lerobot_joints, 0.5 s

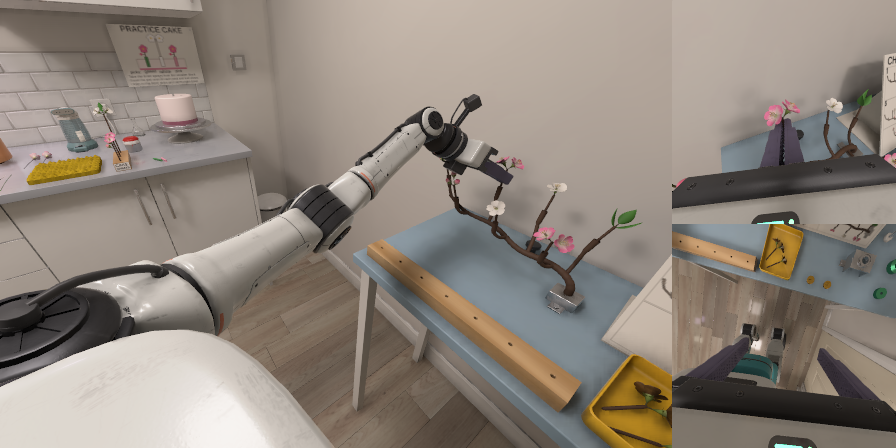R joints 154 37 -105 101 -36 105 -115, 299 -160 347, 0 0 -100, 0 -100 0, 128. L joints 76 22 -25 38 67 -59 -29, 816 259 196, 75 -45 -48, -44 -88 14, 3. Torso joints 306. Base. Camera 128 68 446, 55 64 -54, 76 -65 0
{"right_j1.pos": 154.4, "right_j2.pos": 37.1, "right_j3.pos": -105.4, "right_j4.pos": 101.3, "right_j5.pos": -35.5, "right_j6.pos": 105.1, "right_j7.pos": -115.4, "right_grip.pos": 100, "left_j1.pos": 76.5, "left_j2.pos": 22.1, "left_j3.pos": -25.0, "left_j4.pos": 38.3, "left_j5.pos": 66.7, "left_j6.pos": -59.4, "left_j7.pos": -28.6, "left_grip.pos": 3, "t1.pos": 306.3, "forward.pos": 0.0, "left.pos": 0.0, "turn_left.pos": 0.0}

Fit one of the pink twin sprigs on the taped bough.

{"right_j1.pos": 154.3, "right_j2.pos": 37.0, "right_j3.pos": -105.4, "right_j4.pos": 101.2, "right_j5.pos": -35.6, "right_j6.pos": 105.1, "right_j7.pos": -115.4, "right_grip.pos": 100, "left_j1.pos": 74.1, "left_j2.pos": 22.6, "left_j3.pos": -24.7, "left_j4.pos": 40.5, "left_j5.pos": 66.7, "left_j6.pos": -58.8, "left_j7.pos": -28.1, "left_grip.pos": 0, "t1.pos": 306.3, "forward.pos": -0.1, "left.pos": 0.0, "turn_left.pos": 0.0}
